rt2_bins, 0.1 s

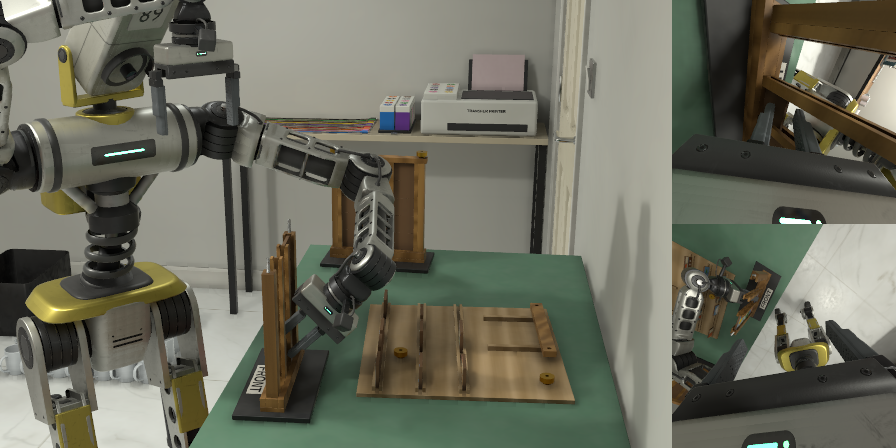R 340 31 489, 0 0 -100, 0 -100 0, 110. L 358 168 85, -48 -54 -69, -47 -51 72, 27. Base. Camera 1604 -609 762, -78 55 -30, 58 81 -1

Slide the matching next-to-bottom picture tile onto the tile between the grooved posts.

0 128 128 128 128 128 128 0 137 138 136 132 124 128 202 128 128 128
